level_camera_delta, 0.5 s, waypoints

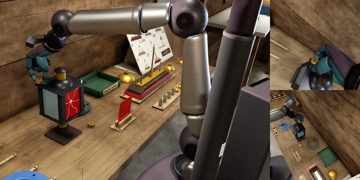R -287 430 855, 0 100 -1, -84 1 54, 19, tips 15 23 125, 15 70 125, 6 44 74, -10 40 66, -21 39 59. Camera 665, 4 46 89, 100 -8 0

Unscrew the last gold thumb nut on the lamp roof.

R500498502501515501501t500500500i500500501m500499500r500500499l500500500
